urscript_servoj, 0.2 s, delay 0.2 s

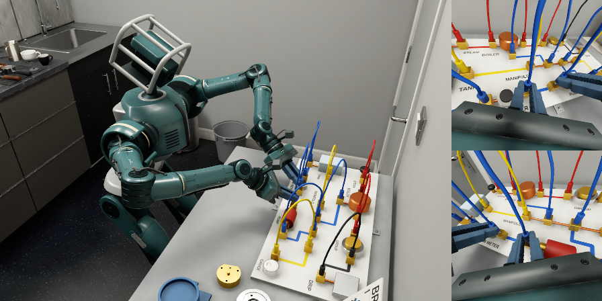R joints 110 50 -113 107 -119 33 49, 592 -142 70, 72 41 -57, 49 -87 0, 12. L joints 109 16 -112 97 -133 46 82, 591 -48 68, 75 -36 -55, -43 -90 0, 12. Torso joints 279. Base. Camera 747 -1079 844, -31 78 -54, 93 36 -2
servoj([1.9173, 0.8699, -1.9650, 1.8748, -2.0731, 0.5757, 0.8545]) # right
rq_move(227) # right
servoj([1.9096, 0.2855, -1.9536, 1.6902, -2.3161, 0.8055, 1.4349]) # left
rq_move(227) # left
set_torso([0.279])
set_base([0.000, 0.000, 0.0000])

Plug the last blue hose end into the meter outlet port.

servoj([1.8938, 0.8686, -1.9630, 1.8710, -2.1008, 0.5679, 0.8677]) # right
rq_move(255) # right
servoj([1.8884, 0.2840, -1.9570, 1.6863, -2.3460, 0.8045, 1.4483]) # left
rq_move(255) # left
